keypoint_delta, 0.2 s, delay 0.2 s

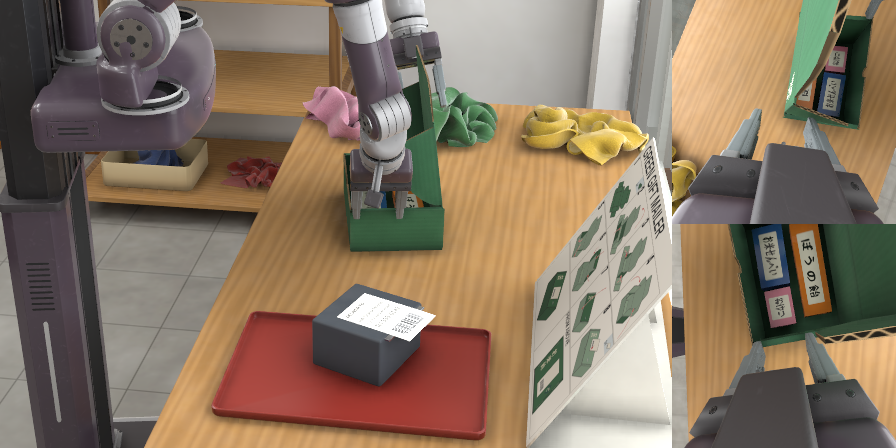R 67 810 1646, -2 90 43, 100 1 3, 59. L 156 728 1908, 17 85 -50, -98 17 -4, 62. Base. Camera 896, 0 45 89, 100 0 0

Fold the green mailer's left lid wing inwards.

R499509503496500497505501497 L501517479504483476495484476 B500500500
